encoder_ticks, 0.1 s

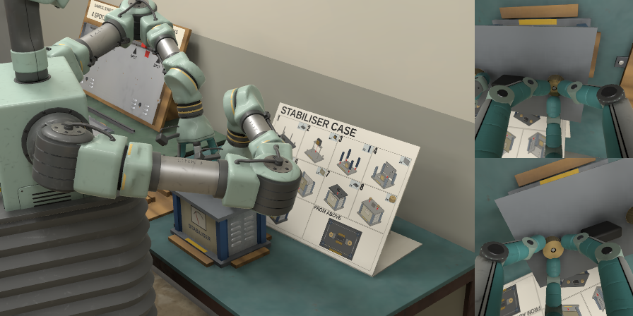R joints 76 19 -77 107 -132 111 169, 425 10 143, -6 19 -98, 49 86 14, 23, tips 0 -20 146, 17 9 147, -17 9 146. L joints 106 40 -116 131 -114 70 -153, 389 127 150, 7 -19 -98, -72 67 -18, 12, tips 0 13 143, 11 -7 144, -13 -8 145. Torso joints 378. Base. Camera -60 -1397 909, 30 86 -41, 94 -35 -3
2914,2261,1174,3267,547,3310,3973,23,0,-20,146,17,9,147,-17,9,146,3259,2508,734,3537,755,2846,304,12,0,13,143,11,-7,144,-13,-8,145,378,0,0,2048

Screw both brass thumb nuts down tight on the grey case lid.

2951,2268,1130,3268,602,3249,3681,28,0,-23,146,20,11,147,-18,10,146,3221,2520,782,3541,729,2891,618,34,0,26,147,21,-12,147,-21,-12,147,378,0,0,2048
